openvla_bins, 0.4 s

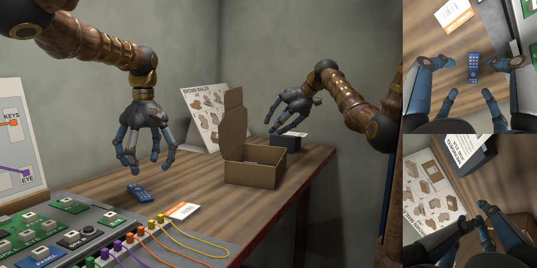R 296 -40 1372, -49 63 60, -37 47 -80, 0, tips 0 26 161, 32 5 189, -1 36 190, -32 4 190. L -159 81 982, -1 98 22, -27 21 -94, 100, tips 0 61 179, 59 0 179, 0 -59 179, -59 0 178. Base. Camera 401, 1 -98 -22

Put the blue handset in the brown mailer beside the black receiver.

128 128 128 128 128 128 0 128 129 127 128 128 128 128 128 128 128 128 128 121 135 134 128 128 128 123 128 125 128 126 128 128 128 130 128 130 128 128 128 128 128
